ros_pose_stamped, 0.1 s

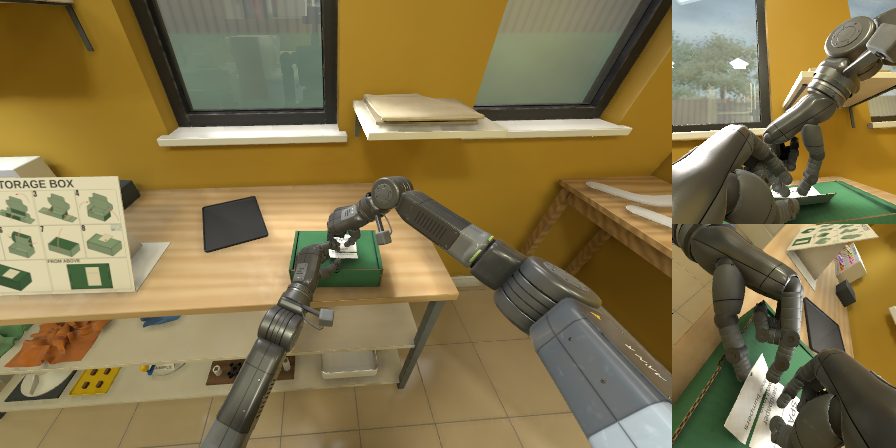R 612 -16 885, 25 -1 -97, 8 100 1, 2, tips 15 34 121, 16 59 122, 6 43 71, -10 40 63, -21 39 57. L 557 -1 900, 69 -60 -41, -61 -18 -77, 7, tips 11 -30 125, 16 -59 125, 6 -44 69, -10 -41 61, -22 -40 55. Base. Head 0 35. Camera 115 0 1359, 78 0 -63, 0 -100 0
right_pose: {position: {x: 0.6116, y: -0.0162, z: 0.8848}, orientation: {x: 0.039, y: 0.991, z: 0.001, w: 0.126}}
right_gripper: {position: 0.0016}
right_thumb: {thumb_x: 0.0146, thumb_y: 0.0344, thumb_z: 0.1214}
right_index: {index_x: 0.0162, index_y: 0.0587, index_z: 0.1223}
right_middle: {middle_x: 0.0064, middle_y: 0.0434, middle_z: 0.0710}
right_ring: {ring_x: -0.0097, ring_y: 0.0403, ring_z: 0.0629}
right_little: {little_x: -0.0209, little_y: 0.0391, little_z: 0.0567}
left_pose: {position: {x: 0.5573, y: -0.0011, z: 0.9000}, orientation: {x: -0.549, y: 0.635, z: -0.539, w: 0.078}}
left_gripper: {position: 0.0067}
left_thumb: {thumb_x: 0.0114, thumb_y: -0.0296, thumb_z: 0.1249}
left_index: {index_x: 0.0159, index_y: -0.0588, index_z: 0.1251}
left_middle: {middle_x: 0.0063, middle_y: -0.0439, middle_z: 0.0692}
left_ring: {ring_x: -0.0102, ring_y: -0.0413, ring_z: 0.0609}
left_little: {little_x: -0.0217, little_y: -0.0400, little_z: 0.0553}
base: {forward: 0.0000, left: 0.0000, turn_left: 0.000}
head: {pan: 0.002, tilt: 0.612}

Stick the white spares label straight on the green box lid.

right_pose: {position: {x: 0.6111, y: -0.0190, z: 0.8724}, orientation: {x: 0.037, y: 0.992, z: -0.005, w: 0.122}}
right_gripper: {position: 0.0015}
right_thumb: {thumb_x: 0.0156, thumb_y: 0.0324, thumb_z: 0.1224}
right_index: {index_x: 0.0162, index_y: 0.0597, index_z: 0.1233}
right_middle: {middle_x: 0.0064, middle_y: 0.0435, middle_z: 0.0687}
right_ring: {ring_x: -0.0097, ring_y: 0.0404, ring_z: 0.0605}
right_little: {little_x: -0.0199, little_y: 0.0391, little_z: 0.0547}
left_pose: {position: {x: 0.5380, y: -0.0018, z: 0.9031}, orientation: {x: -0.548, y: 0.634, z: -0.540, w: 0.078}}
left_gripper: {position: 0.0087}
left_thumb: {thumb_x: 0.0164, thumb_y: -0.0296, thumb_z: 0.1239}
left_index: {index_x: 0.0153, index_y: -0.0625, index_z: 0.1253}
left_middle: {middle_x: 0.0063, middle_y: -0.0429, middle_z: 0.0725}
left_ring: {ring_x: -0.0102, ring_y: -0.0413, ring_z: 0.0629}
left_little: {little_x: -0.0211, little_y: -0.0393, little_z: 0.0576}
